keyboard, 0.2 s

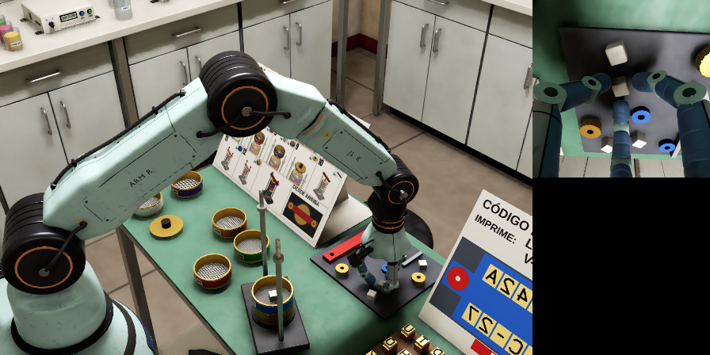R 202 890 848, 1 100 0, -18 0 98, 25, tips 0 -20 147, 18 10 147, -18 10 147. Base. Camera 922, -2 59 81, 100 4 0

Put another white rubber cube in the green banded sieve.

> x9 thumb 0 2 0 index -3 -1 0 middle 2 -2 0
